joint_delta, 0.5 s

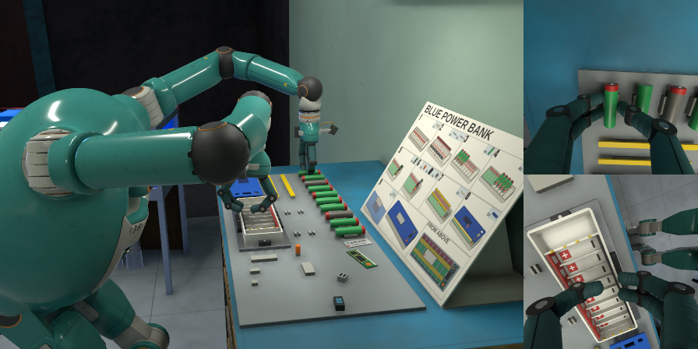R joints 118 50 -72 114 105 -90 -83, 396 -38 51, -11 1 -99, -99 11 11, 17, tips 0 -18 130, 12 16 131, -12 16 131. L joints 129 81 -105 95 -72 77 -42, 543 318 30, 0 0 -100, 20 -98 0, 16, tips 0 16 146, 12 -16 147, -12 -16 147. Torso joints 374. Base. Camera 512 -1047 481, -7 94 -32, 100 7 -2

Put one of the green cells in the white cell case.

R504661486438500506819506t500497500i500503500m500503500 L501501501502500501502485t500492497i500507498m500507498 B500500500
